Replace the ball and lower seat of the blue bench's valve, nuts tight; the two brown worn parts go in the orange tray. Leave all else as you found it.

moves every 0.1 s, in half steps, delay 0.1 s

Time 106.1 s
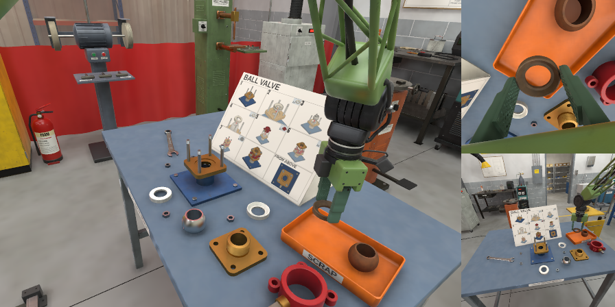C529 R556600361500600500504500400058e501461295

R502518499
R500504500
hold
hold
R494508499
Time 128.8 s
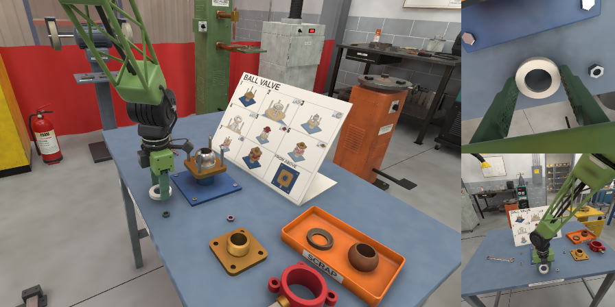C529 R456612396500600500553500415059e442460322

R516396510
R524398514
R534406519
R540414524
R550428529
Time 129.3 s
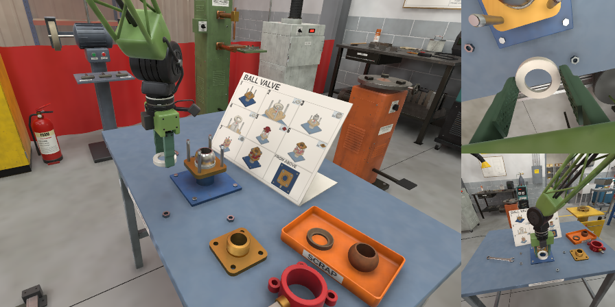C529 R462586400500600500553500415059e444450312

R558442532
R564462536
R564480536
R565500537
R559516534
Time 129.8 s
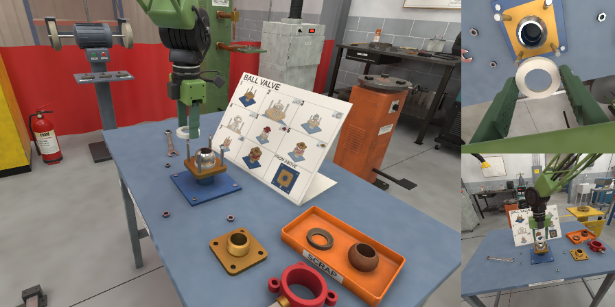C529 R478575409500600499553500415059e452454315

R540532524
R518544509
R503544503
R498542501
R500532500
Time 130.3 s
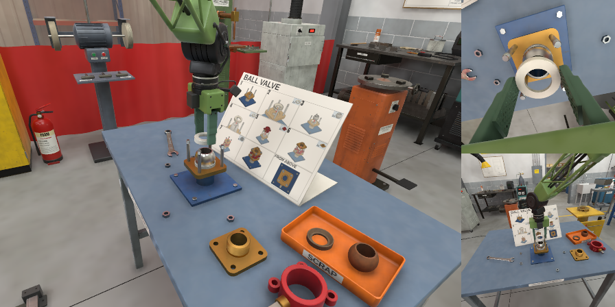C529 R485585414500600499553500415059e456461320

R500520500
hold
hold
hold
hold
